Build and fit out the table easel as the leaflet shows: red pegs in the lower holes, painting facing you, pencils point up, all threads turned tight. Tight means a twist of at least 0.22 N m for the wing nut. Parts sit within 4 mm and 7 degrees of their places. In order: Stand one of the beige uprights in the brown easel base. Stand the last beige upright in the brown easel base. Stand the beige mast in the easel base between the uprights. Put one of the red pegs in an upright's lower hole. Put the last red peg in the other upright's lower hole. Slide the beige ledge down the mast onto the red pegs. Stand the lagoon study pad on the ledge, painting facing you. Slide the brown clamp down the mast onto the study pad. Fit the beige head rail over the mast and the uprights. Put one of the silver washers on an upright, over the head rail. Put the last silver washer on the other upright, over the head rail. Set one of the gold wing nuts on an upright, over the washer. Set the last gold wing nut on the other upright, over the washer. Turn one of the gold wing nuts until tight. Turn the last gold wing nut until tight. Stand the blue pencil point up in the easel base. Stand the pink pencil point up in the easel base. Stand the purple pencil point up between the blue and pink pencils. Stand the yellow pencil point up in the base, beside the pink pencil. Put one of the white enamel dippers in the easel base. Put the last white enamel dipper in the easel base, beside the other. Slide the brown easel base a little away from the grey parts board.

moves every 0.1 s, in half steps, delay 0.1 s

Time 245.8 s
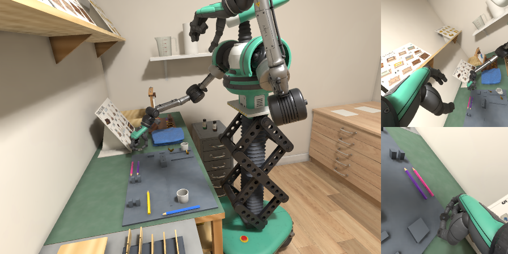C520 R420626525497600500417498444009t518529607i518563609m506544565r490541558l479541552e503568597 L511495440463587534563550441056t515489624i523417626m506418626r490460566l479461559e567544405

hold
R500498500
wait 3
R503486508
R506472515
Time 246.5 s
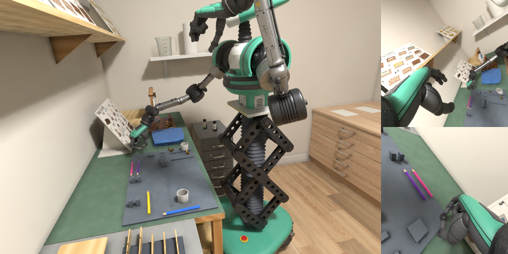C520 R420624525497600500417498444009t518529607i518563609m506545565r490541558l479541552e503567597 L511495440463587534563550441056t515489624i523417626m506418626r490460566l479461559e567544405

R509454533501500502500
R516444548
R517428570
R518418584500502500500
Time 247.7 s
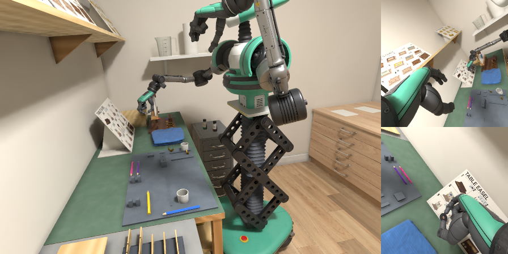C520 R428583573496600501416497446009t518529607i518563609m506545565r490541558l479541552e517545639 L511495440463587534563550441056t515489624i523417626m506418626r490460566l479461559e567544405

R501432612
R500436614499502498500t498503498r500501499
R499438616498502497500
R499442616
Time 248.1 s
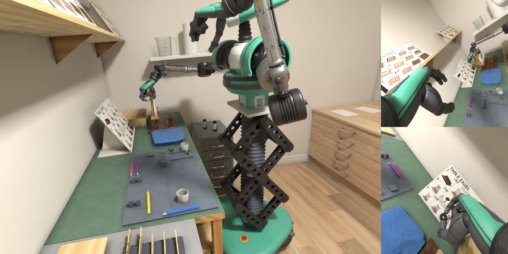C520 R428570595496600500415497447009t517529607i518563609m506545565r490542558l479541552e525532647 L511495440463587534563550441056t515489624i523417626m506418626r490460566l479461559e567544405

R495450611
R493458605499502498500
R494472592498502497500
R493484575
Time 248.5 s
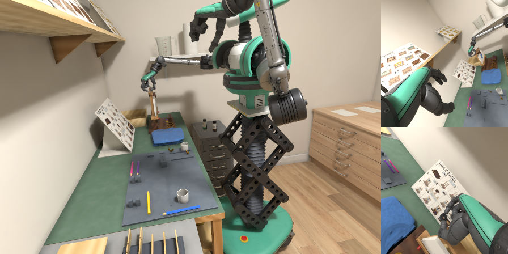C520 R427560617498600498414497448009t516530607i518563609m506545565r490542557l479541552e528524650 L511495440463587534563550441056t515489624i523417626m506418626r490460566l479461559e567544405

R495502551499500498500
R497510532
R499512516
hold
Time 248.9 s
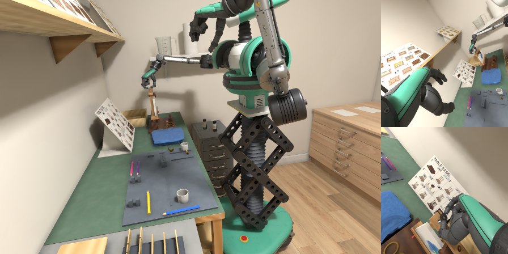C520 R426561626499600497414497448009t516530607i518563609m506545565r490542557l479541552e528525650 L511495440463587534563550441056t515489624i523417626m506418626r490460566l479461559e567544405

hold
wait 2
R500500500
R502504499
R503508500499502498500
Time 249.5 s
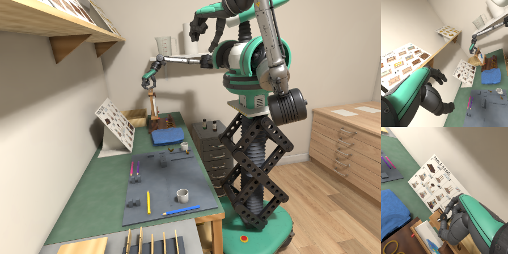C520 R426561627499600497414497449009t516530607i518563609m506545565r490542557l479541552e528525650 L511495440463587534563550441056t515489624i523417626m506418626r490460566l479461559e567544405

R503508500
R503508500499500498500
R502506499
R500506500
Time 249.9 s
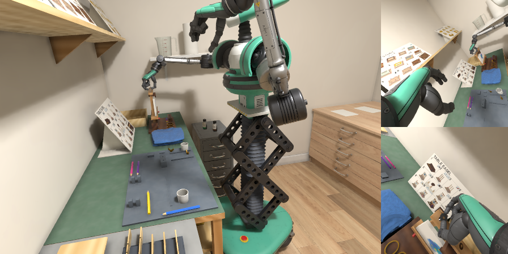C520 R426563627500600497414498449009t516530607i518563609m506545565r490542557l479541552e529524650 L511495440463587534563550441056t515489624i523417626m506418626r490460566l479461559e567544405

R500506500
R500508500
R500508500
R500510500
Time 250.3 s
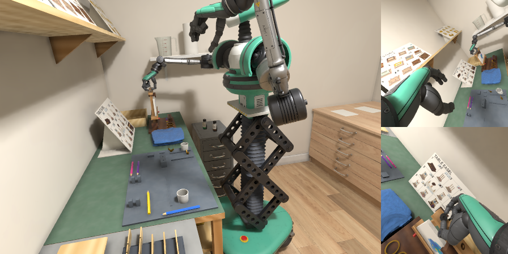C520 R426564627500600496414498449009t516530607i518563609m506545565r490542557l479541552e529525650 L511495440463587534563550441056t515489624i523417626m506418626r490460566l479461559e567544405

R500508500
R500506500
hold
hold
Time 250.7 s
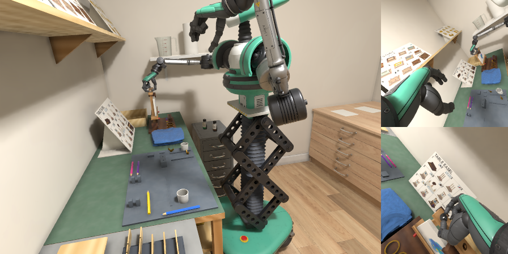C520 R426566627500600496414498449009t516530607i518563609m506545565r490542557l479541552e529525650 L511495440463587534563550441056t515489624i523417626m506418626r490460566l479461559e567544405

hold
Rt500503498
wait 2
Rt500501499i500497498
Rt499500500i500499500
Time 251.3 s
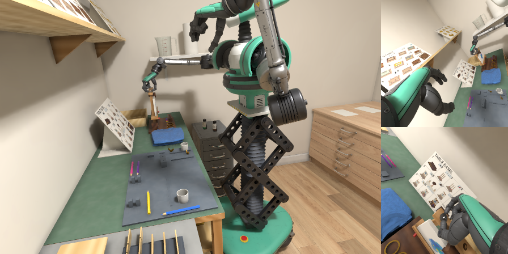C520 R426566627500600496414498449009t516530607i518563609m506545565r490542557l479541552e529525650 L511495440463587534563550441056t515489624i523417626m506418626r490460566l479461559e567544405

Rt500499500i500501500
Rt500498500i500502500
Rt500497500i500503500
Rt500495500i499506499m500499504r500499504l500499503
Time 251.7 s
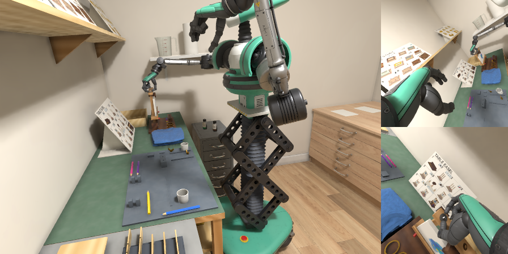C520 R426566627500600496414498449012t516528607i518565609m506545565r490542557l479541552e529525650 L511495440463587534563550441056t515489624i523417626m506418626r490460566l479461559e567544405

Rm500500506l500499504
Rm500500506l500499503
Rt501500500i500501500m500500505r500500502l500500502
Rm500499504r500500502l500500502
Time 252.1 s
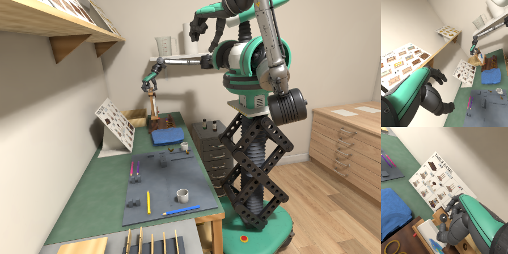C520 R426566627500600496414498449018t516524607i517570608m506544572r490541561l478540556e529525650 L511495440463587534563550441056t515489624i523417626m506418626r490460566l479461559e567544405

R502494496500498500500r500500502
R505486486500494500500m500500501r500500502l500500502
R512488469500490500500r500500502
R521504447500490500500r500500502
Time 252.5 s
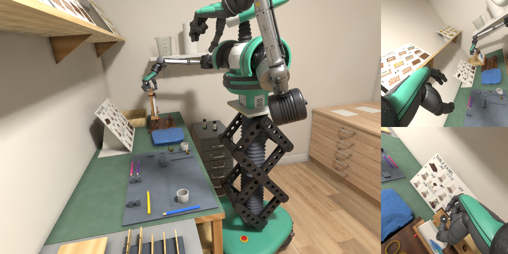C520 R427564624500600496416498446017t517524607i517570608m506543574r490541564l478540558e529525650 L511495440463587534563550441056t515489624i523417626m506418626r490460566l479461559e567544405

R529526426502490499500l501500501
R536544408500488500500r500499501
R539558399500488500500
R540564396500490500500l500499501
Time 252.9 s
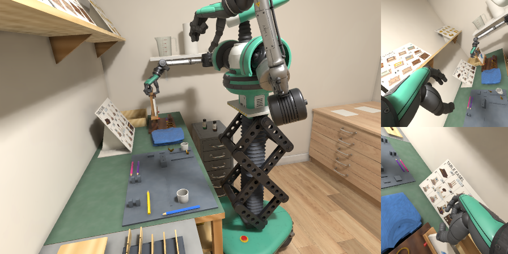C520 R433570610500600497420498440017t517524607i517570608m506544574r490540566l479540559e531521651 L511495440463587534563550441056t515489624i523417626m506418626r490460566l479461559e567544405

R540566396498492501500
R538566397498492501500e494534495
R538568400498492501500e490550490
R536566401500492503500
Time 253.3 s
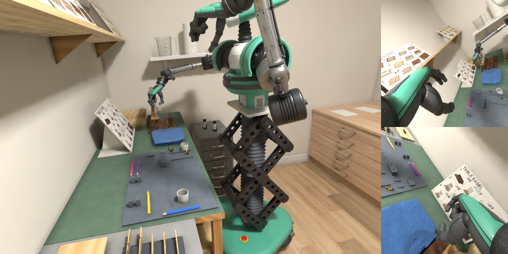C520 R442585586500600497424498435017t517524607i517570608m506544574r490540566l478539560e530528650 L511495440463587534563550441056t515489624i523417626m506418626r490460566l479461559e567544405

R536568401500492500500
R536570401500492500500
R536570401500492500500
R537570403501492502500
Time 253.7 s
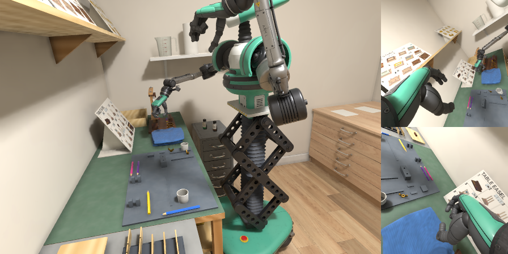C520 R449598569500600497427498431017t517524607i517570608m506544574r490540566l478539560e527540646 L511495440463587534563550441056t515489624i523417626m506418626r490460566l479461559e567544405

R537570403500492503500
R537572403500492503500
R535572407500492500500
R530568413500492500500
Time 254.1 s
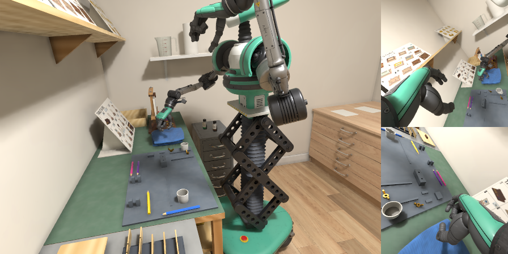C520 R457614547499600498432498427017t517524607i517570608m506544574r490540566l478539560e525560633 L511495440463587534563550441056t515489624i523417626m506418626r490460566l479461559e567544405

R527562425501492502500
R523554438500494503500
R518542454498494501500
R511532472
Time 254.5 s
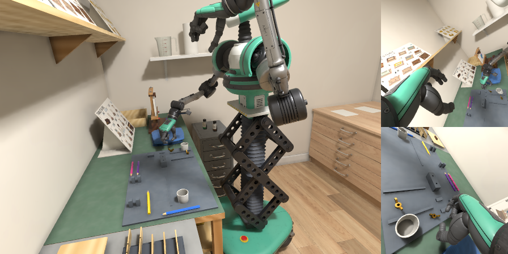C520 R462625534499600498435497424017t517524607i517570608m506544574r490540566l478539560e525569624 L511495440463587534563550441056t515489624i523417626m506418626r490460566l479461559e567544405

R506522485500498500500
hold
hold
hold
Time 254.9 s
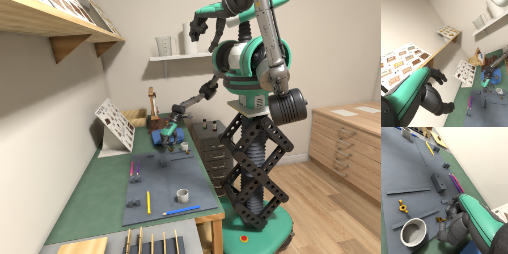C520 R463628532499600498436497423017t517524607i517570608m506544574r490540566l478539560e525571622 L511495440463587534563550441056t515489624i523417626m506418626r490460566l479461559e567544405

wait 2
R500502500t500501499i500499499
R500506500501498502500t500504499i500496499m500500498r500500499l501501498
R500510500t500501500i500499500m500500501r500501500l501500500
R498510501t500502499i500498499m500500499r500500499l500500499
R498510501t500500501i500500501m500500501r500500501l500500501
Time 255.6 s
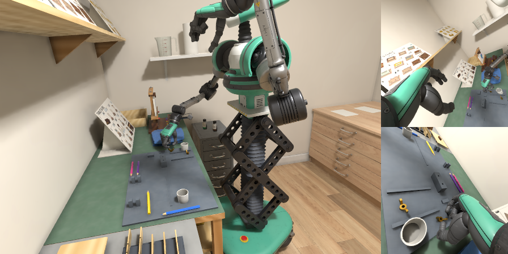C520 R463630532498600498437497422014t517526606i517568607m506543574r490540565l479539559e525571622 L511495440463587534563550441056t515489624i523417626m506418626r490460566l479461559e567544405

R500510500t500501500i500498500r500499500l500500499
R500510500501500502500t500502499i500496499m500500497r500501498l500501498
R500510500t500499500i500500501m500500501r500500501l500500501
R499510498t500499500i500501500m500500501r500500501l500500501
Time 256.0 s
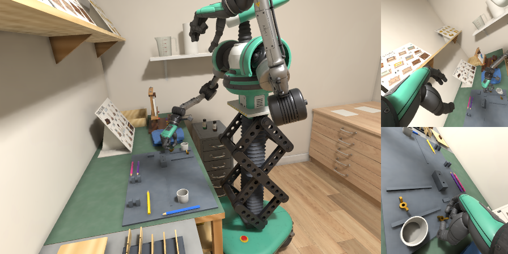C520 R462632532498600499437497422011t517528606i518565607m506544572r490540564l479540558e525571621 L511495440463587534563550441056t515489624i523417626m506418626r490460566l479461559e567544405

R499510498500498500500i500502501
R500510500i500501500
R498510501
R500510500
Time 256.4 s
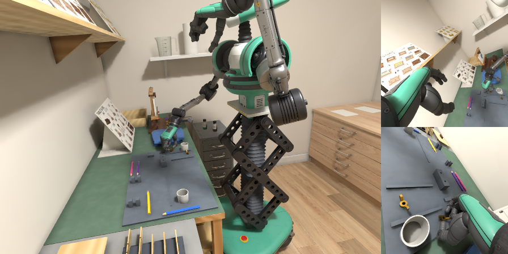C520 R462634532498600499438497422013t517527606i517567608m506543574r490540566l478539559e525572621 L511495440463587534563550441056t515489624i523417626m506418626r490460566l479461559e567544405

R500508500
R501506502
R500506500
R500506500
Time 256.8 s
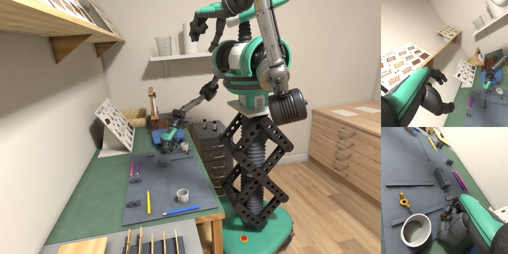C520 R462635532497600499438497422013t517527606i517567608m506543574r490540566l478539559e525572620 L511495440463587534563550441056t515489624i523417626m506418626r490460566l479461559e567544405

R501508502
R501498502
Rm500500502
hold
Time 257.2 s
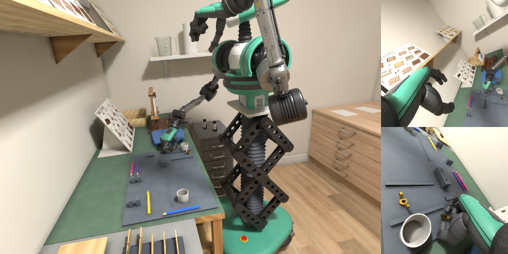C520 R462635532498600499438497422013t517527606i517567608m506543574r490540566l478539559e525572620 L511495440463587534563550441056t515489624i523417626m506418626r490460566l479461559e567544405

hold
hold
hold
Rt500505500i500495500
hold
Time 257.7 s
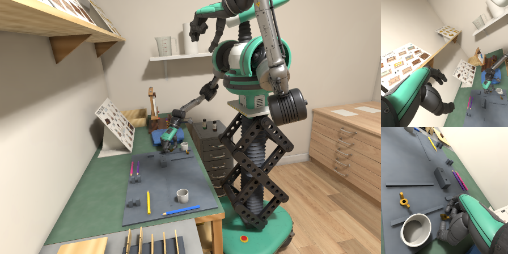C520 R462635532498600499438497422013t517527606i517567608m506543574r490540566l478539559e525572620 L511495440463587534563550441056t515489624i523417626m506418626r490460566l479461559e567544405

Ri500495500
Ri501495500
Rt500501500i500495500
Rt500502500i500495500
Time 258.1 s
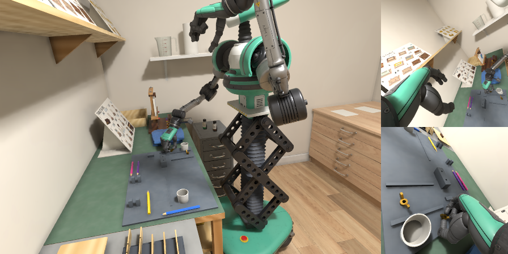C520 R462635532498600499438497422005t517532606i518560608m506543574r490540566l478539559e525572620 L511495440463587534563550441056t515489624i523417626m506418626r490460566l479461559e567544405

Rt500503500i500500499
Rt500499500i500499499
Rt501501499i501496498m500500499r500500499
Rt501503498i501493498m500500497r500500497l501500497
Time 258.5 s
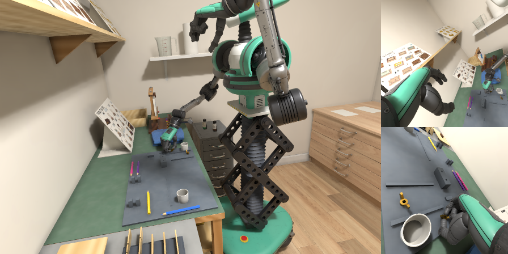C520 R462635532498600499438497422004t517532606i518559608m506543575r490540566l478539559e525572620 L511495440463587534563550441056t515489624i523417626m506418626r490460566l479461559e567544405

Rt501506497i501494497
Rm500500497r500500497
R500498500t500506498i501493497m500500497r500500497l501500498
R500490500m500500497l501500498
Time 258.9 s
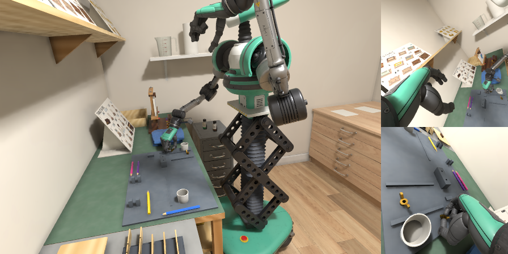C520 R462635532498600499438497422002t518533606i518558608m507543571r490540563l479539557e525572620 L511495440463587534563550441056t515489624i523417626m506418626r490460566l479461559e567544405

R500480500m500500497r500500497l500500498
R500468500t500506497m500500497r500500497l500500498
R500462500
R500462500m500500497r500501498l500501498
